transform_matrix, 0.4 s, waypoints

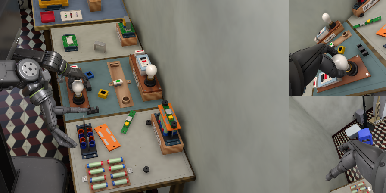R 424 -431 529, 92 0 -39, -19 -88 -44, 81, tips 13 -10 103, 18 89 104, 3 90 105, -11 90 102, -24 88 86. L 315 158 103, 0 0 -100, -89 -45 0, 46, tips 13 -9 104, 20 -67 105, 5 -68 105, -9 -36 47, -18 -36 42. Base. Camera 565 -1099 1339, 3 70 -71, 100 2 6
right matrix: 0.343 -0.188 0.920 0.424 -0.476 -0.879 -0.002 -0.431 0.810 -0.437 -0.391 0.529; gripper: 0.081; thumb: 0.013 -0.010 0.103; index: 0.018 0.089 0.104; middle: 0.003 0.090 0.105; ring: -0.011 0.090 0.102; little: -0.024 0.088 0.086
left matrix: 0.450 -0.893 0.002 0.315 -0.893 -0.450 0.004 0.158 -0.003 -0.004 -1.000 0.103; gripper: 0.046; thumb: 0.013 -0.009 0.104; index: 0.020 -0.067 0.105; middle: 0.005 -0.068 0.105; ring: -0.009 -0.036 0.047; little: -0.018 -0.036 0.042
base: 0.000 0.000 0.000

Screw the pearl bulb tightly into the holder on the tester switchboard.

right matrix: 0.343 -0.188 0.920 0.424 -0.475 -0.880 -0.003 -0.429 0.811 -0.436 -0.391 0.530
left matrix: -0.500 -0.866 -0.002 0.314 -0.866 0.500 -0.001 0.157 0.002 0.001 -1.000 0.101; gripper: 0.031; thumb: 0.015 -0.032 0.101; index: 0.019 -0.056 0.103; middle: 0.005 -0.057 0.103; ring: -0.008 -0.034 0.047; little: -0.018 -0.035 0.043
base: 0.000 0.000 -0.001
